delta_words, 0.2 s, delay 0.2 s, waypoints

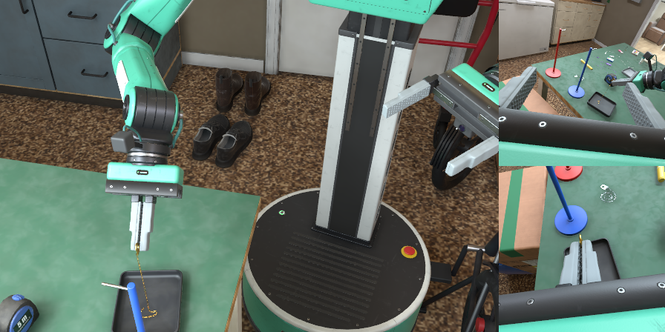R -165 671 566, -6 65 -76, -100 0 8, 3. L 224 455 566, -85 16 -50, -52 -9 85, 110. Camera 1631, 0 67 74, 100 0 0

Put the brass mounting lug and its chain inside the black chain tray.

R right 2 down 72 away 15 cw 1 open 2 L right 0 tipaway 0
